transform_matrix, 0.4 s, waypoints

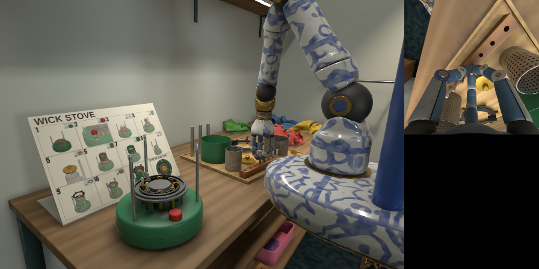R 349 -151 68, 1 -1 -100, 100 5 1, 6, tips 0 -11 147, 9 5 147, -10 6 147. Base. Camera -51 717 394, 60 -76 -25, -78 -63 1
matrix: -0.052 0.999 0.011 0.349 0.999 0.052 -0.006 -0.151 -0.007 0.011 -1.000 0.068; gripper: 0.006; thumb: 0.000 -0.011 0.147; index: 0.009 0.005 0.147; middle: -0.010 0.006 0.147
base: 0.000 0.000 0.000

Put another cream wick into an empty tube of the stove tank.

matrix: -0.053 0.999 0.012 0.349 0.999 0.053 -0.006 -0.151 -0.007 0.011 -1.000 0.071; gripper: 0.000; thumb: 0.000 -0.004 0.144; index: 0.000 0.000 0.143; middle: -0.002 0.001 0.142
